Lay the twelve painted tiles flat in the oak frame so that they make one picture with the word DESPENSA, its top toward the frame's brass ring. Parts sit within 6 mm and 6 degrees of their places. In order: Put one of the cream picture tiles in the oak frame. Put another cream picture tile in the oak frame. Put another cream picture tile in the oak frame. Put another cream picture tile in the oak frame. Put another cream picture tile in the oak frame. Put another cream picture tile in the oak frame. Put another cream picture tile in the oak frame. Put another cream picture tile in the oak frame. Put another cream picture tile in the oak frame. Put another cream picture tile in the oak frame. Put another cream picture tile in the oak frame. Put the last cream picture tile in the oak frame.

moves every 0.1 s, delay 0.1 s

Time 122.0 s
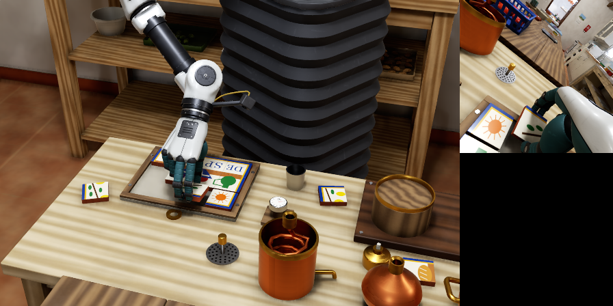C534 R484697504495599485471484405050t515512625i523578626m506578626r490543556l478542551e450608583

hold
hold
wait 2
R501499499
hold
hold
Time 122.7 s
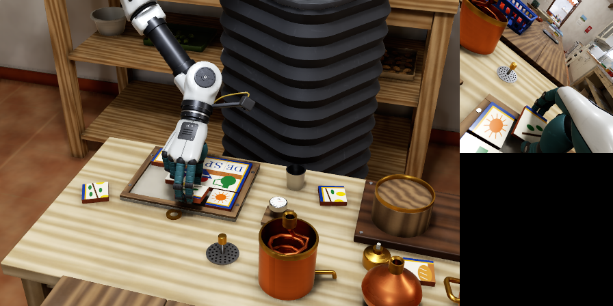C534 R484698503495599485472484405050t515512625i523578626m506578626r490543556l478542551e450608583

hold
R501499499
R501501499500499500500
R501502499500498500500
R501504500
R501504500
R502504500
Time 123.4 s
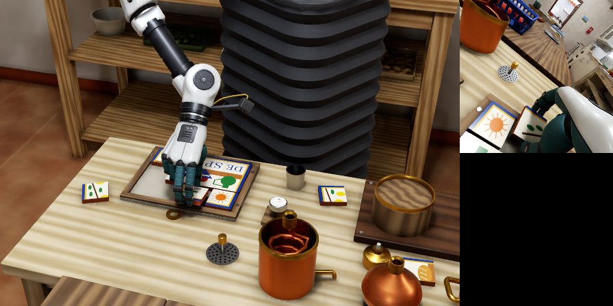C534 R484699503496599485474484405050t515512625i523578626m506578626r490543556l478542551e450609583

R503504499
R504504499
R503502499
R502501500
hold
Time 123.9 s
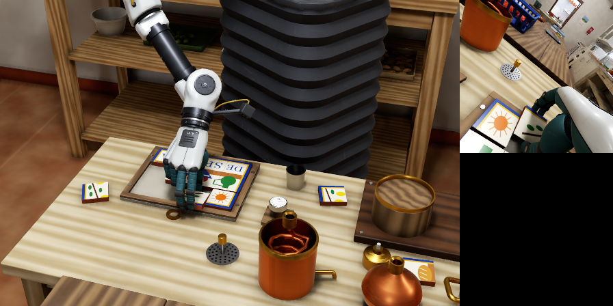C534 R485702503496599485474484405050t515512625i523578626m506578626r490543556l478542551e453612584

hold
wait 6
R501499499t501508500i500496500m500495499
Rt500502500i500499500m500499500
R501499498t500499500i500502500m500502500
R501499498501500500500t500497500i500504500m500504500
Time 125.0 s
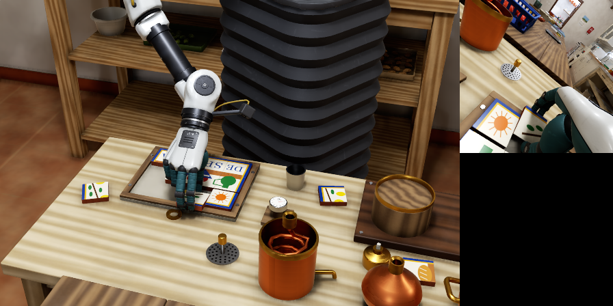C534 R485702502496599485474484405051t515512625i524578626m506578626r490543556l478542551e453612584

R501498497504501499500t500494500i500507500m500508500r500500501l500500501
R501497497508501498500r500498504l500499504
R502496497511501497500t500497500m500504500r500499504l500499503
R502496497513501496500t500501500r500498506l501498505
R502496497512501497500l500500503
